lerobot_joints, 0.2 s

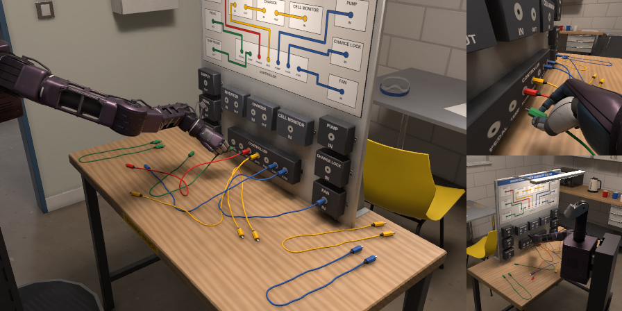R joints 53 55 -70 73 18 -74 152, 578 -478 901, 62 -17 -77, -26 -97 0, 4, tips 15 27 104, 13 49 106, 6 38 53, -8 36 47, -18 35 43. Torso joints 709. Base. Camera -496 -1333 1568, 71 55 -45, 61 -79 0
{"j1.pos": 53.4, "j2.pos": 54.6, "j3.pos": -69.6, "j4.pos": 73.2, "j5.pos": 18.3, "j6.pos": -74.1, "j7.pos": 151.9, "grip.pos": 4, "thumb_x.pos": 15.4, "thumb_y.pos": 27.1, "thumb_z.pos": 104.1, "index_x.pos": 13.2, "index_y.pos": 48.7, "index_z.pos": 105.6, "middle_x.pos": 5.6, "middle_y.pos": 37.7, "middle_z.pos": 52.5, "ring_x.pos": -8.4, "ring_y.pos": 36.5, "ring_z.pos": 47.0, "little_x.pos": -18.3, "little_y.pos": 34.7, "little_z.pos": 42.6, "t1.pos": 709.1, "forward.pos": 0.0, "left.pos": 0.0, "turn_left.pos": 0.0}

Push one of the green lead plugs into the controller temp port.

{"j1.pos": 55.8, "j2.pos": 52.4, "j3.pos": -69.6, "j4.pos": 66.9, "j5.pos": 21.3, "j6.pos": -70.5, "j7.pos": 144.2, "grip.pos": 0, "thumb_x.pos": 15.7, "thumb_y.pos": 38.2, "thumb_z.pos": 101.1, "index_x.pos": 14.5, "index_y.pos": 37.5, "index_z.pos": 101.5, "middle_x.pos": 5.6, "middle_y.pos": 37.8, "middle_z.pos": 52.5, "ring_x.pos": -8.6, "ring_y.pos": 36.3, "ring_z.pos": 46.7, "little_x.pos": -17.7, "little_y.pos": 33.9, "little_z.pos": 43.3, "t1.pos": 709.2, "forward.pos": 0.2, "left.pos": -0.1, "turn_left.pos": 0.0}
